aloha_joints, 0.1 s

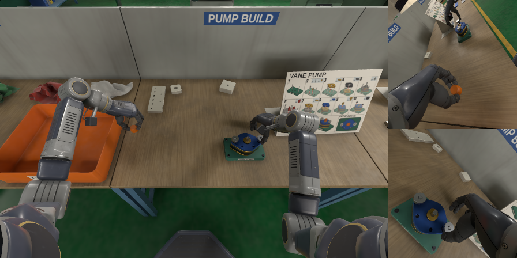R joints 38 23 -28 89 26 -75 -23, 535 -274 102, 0 0 -100, 97 26 0, 59, tips 15 4 125, 24 78 126, 7 78 125, -10 40 66, -21 39 60. L joints 44 47 -44 72 66 -92 -64, 532 244 154, 1 0 -100, -34 94 0, 20, tips 16 -27 125, 25 -63 125, 6 -62 125, -10 -43 56, -22 -42 51. Torso joints 653. Base. Head 0 53. Camera 107 -1 706, 60 0 -80, 0 -100 0
[0.764, 0.819, -0.765, 1.260, 1.157, -1.601, -1.125, 0.21, 0.016, -0.027, 0.125, 0.025, -0.063, 0.125, 0.006, -0.062, 0.125, -0.010, -0.043, 0.056, -0.022, -0.042, 0.051, 0.670, 0.402, -0.487, 1.561, 0.448, -1.316, -0.400, 0.61, 0.015, 0.004, 0.125, 0.024, 0.078, 0.126, 0.007, 0.078, 0.125, -0.010, 0.040, 0.066, -0.021, 0.039, 0.060, 0.653, 0.000, 0.000, 0.000, -0.001, 0.926]

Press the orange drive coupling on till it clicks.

[0.762, 0.821, -0.765, 1.256, 1.158, -1.600, -1.126, 0.06, 0.017, -0.043, 0.121, 0.023, -0.052, 0.122, 0.006, -0.058, 0.123, -0.010, -0.043, 0.056, -0.022, -0.042, 0.050, 0.646, 0.414, -0.493, 1.546, 0.440, -1.302, -0.373, 0.48, 0.020, 0.017, 0.125, 0.024, 0.078, 0.126, 0.007, 0.078, 0.125, -0.010, 0.040, 0.066, -0.021, 0.039, 0.060, 0.653, 0.000, 0.000, 0.000, 0.000, 0.926]
